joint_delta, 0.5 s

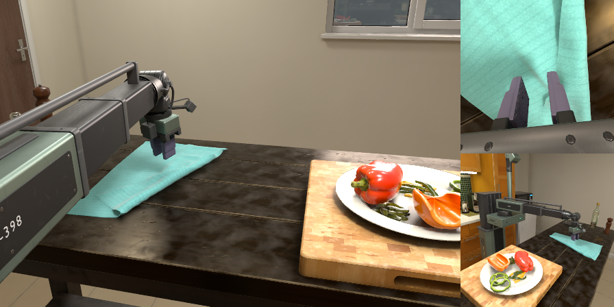R joints -7 165 162 -2 -83 31, 796 88 63, 13 -3 -99, -40 -92 -3, 26. Torso joints 715. Base. Camera -111 -317 453, 90 22 -38, 24 -97 -1

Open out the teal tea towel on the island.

R555542542508566355500 B500500500
